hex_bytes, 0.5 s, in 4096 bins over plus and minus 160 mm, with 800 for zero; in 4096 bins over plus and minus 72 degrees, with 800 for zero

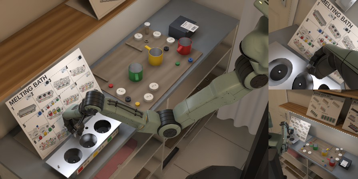R -246 1343 1035, 7 100 -5, -80 8 59, 8, tips 19 41 149, 31 68 149, 8 68 148, -14 51 67. Base. Camera 1422, 0 72 69, 100 0 0

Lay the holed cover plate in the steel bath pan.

8017DE68B800800800D517FE7A280080387080680086F8088007F8824800800800
